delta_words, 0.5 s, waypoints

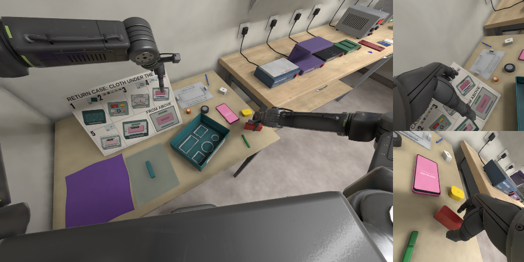R 303 598 426, 0 100 -1, 16 1 99, 31, tips 13 9 105, 13 69 105, 5 37 62, -8 34 55, -18 33 50. L -127 330 436, 0 100 0, 12 0 -99, 81, tips 13 10 103, 18 -89 104, 3 -90 105, -11 -90 102, -24 -88 86. Base. Camera 1458, 0 84 54, 100 0 0

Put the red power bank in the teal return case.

R right 1 down 3 tipleft 1 close 9t500506500i500495500m500500500r500500500l500500500 L right 0 tipaway 0
